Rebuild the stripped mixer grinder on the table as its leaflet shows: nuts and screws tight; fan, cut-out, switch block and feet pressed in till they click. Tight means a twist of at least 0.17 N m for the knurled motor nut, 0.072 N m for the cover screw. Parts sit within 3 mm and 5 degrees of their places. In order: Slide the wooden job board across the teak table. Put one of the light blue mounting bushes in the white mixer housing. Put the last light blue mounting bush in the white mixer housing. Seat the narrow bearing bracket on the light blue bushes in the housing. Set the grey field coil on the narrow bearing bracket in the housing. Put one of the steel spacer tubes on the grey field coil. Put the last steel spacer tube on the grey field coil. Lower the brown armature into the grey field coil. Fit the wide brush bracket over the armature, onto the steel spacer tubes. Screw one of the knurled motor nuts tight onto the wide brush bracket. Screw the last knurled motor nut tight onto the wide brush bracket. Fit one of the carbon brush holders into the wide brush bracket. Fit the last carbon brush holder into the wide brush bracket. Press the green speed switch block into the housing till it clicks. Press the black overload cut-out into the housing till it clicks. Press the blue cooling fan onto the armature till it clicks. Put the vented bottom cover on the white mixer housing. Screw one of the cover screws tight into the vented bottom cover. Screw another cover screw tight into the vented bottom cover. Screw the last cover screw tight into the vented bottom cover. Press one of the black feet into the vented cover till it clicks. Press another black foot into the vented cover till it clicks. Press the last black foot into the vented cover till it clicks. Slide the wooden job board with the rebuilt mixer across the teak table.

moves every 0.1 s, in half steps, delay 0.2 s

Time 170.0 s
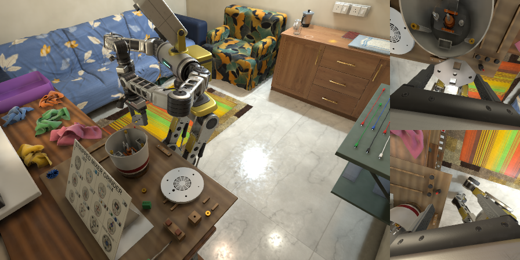C542 R406662529500600500525500597102e372623591 L428673461500600501428499569093e485617417

L465520420
L469516437
L478516457
L489520476
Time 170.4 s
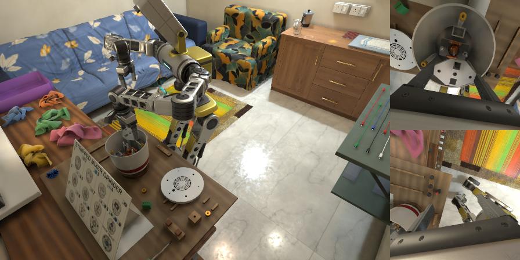C542 R406662529500600500525500597102e373624591 L420677442500600501428499569093e487621416

L495512489
L498504497
hold
hold
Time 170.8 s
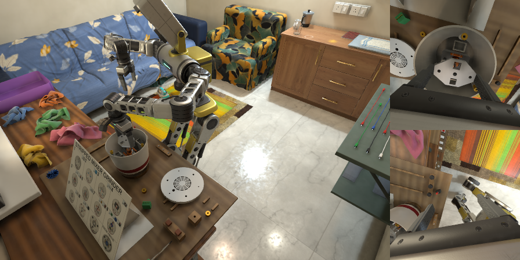C542 R406662529500600500525500597102e373624591 L417680435500600500428500569093e486622416

L501502502500502500500
L501506502
L500508500
L500510500
L500510500
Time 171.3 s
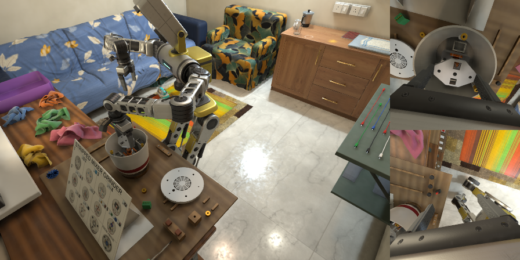C542 R406662529500600500525500597102e373624591 L417681436500600500428500570093e486623416

L501510502
L500508500
L500508500
L500510500
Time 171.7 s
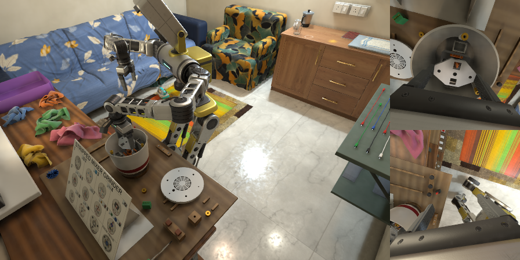C542 R406662529500600500525500597102e373624591 L417683436500600500428500570093e486623416

L500510500
L500508500
hold
hold
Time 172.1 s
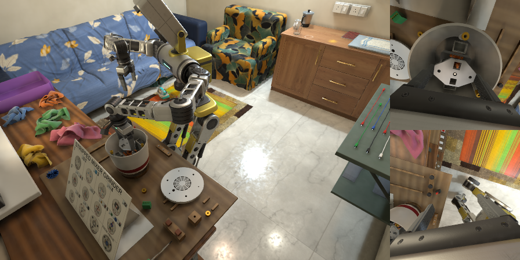C542 R406662529500600500525500597102e373624591 L417685436500600500428500570093e486624416

hold
L500500500
L499504498502500499500
L499508498
L500510500
L500508500
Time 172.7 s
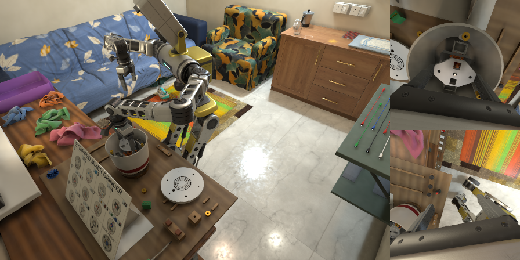C542 R406662529500600500525500597102e373624591 L417686435500600501428500569093e486625416

hold
hold
hold
L501508502
